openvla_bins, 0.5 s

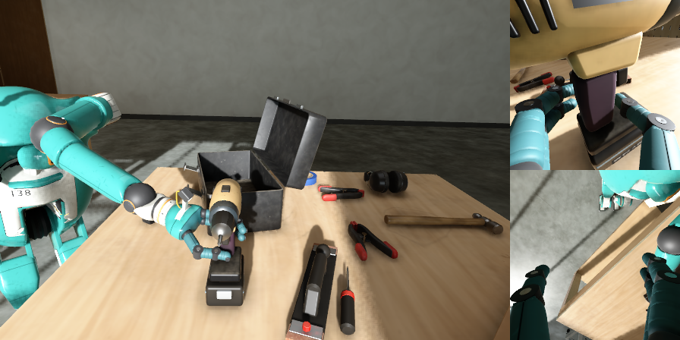R -682 -192 554, -2 94 33, 72 -21 66, 126, tips 0 -75 146, 12 74 147, -12 74 147. L -48 149 632, 90 36 -26, -42 49 -77, 50, tips 0 34 146, 12 -33 147, -12 -34 147. Camera 1332, 2 -94 -33

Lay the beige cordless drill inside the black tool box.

128 128 128 128 128 128 255 128 128 128 128 128 128 128 128 128 152 134 118 128 128 127 43 128 114 123 128 139 125 128 139 125
